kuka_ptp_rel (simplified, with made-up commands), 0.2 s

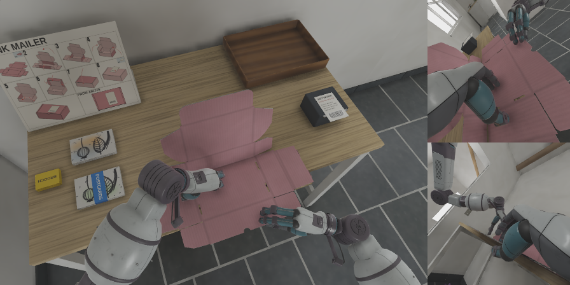R joints 3 22 2 121 118 -50 -91, 467 -105 805, 45 76 -47, 24 41 88, 32, tips 21 32 153, 30 84 155, 6 84 154. L joints 61 36 -40 117 62 -80 -33, 620 66 828, 16 8 -98, -11 99 7, 80, tips 21 -8 153, 29 -108 155, 6 -108 154. Torso joints 422. Base. Camera 329 132 1658, 47 -17 -87, -33 -94 1

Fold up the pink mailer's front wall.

R: PTP_REL {A1 1.20, A2 -0.03, A3 -0.68, A4 -0.62, A5 -0.53, A6 0.40, A7 0.61}
R: GRIP(31.8)
L: PTP_REL {A1 -0.46, A2 -0.22, A3 -0.36, A4 -0.92, A5 -0.45, A6 0.77, A7 -0.74}
L: GRIP(80.2)
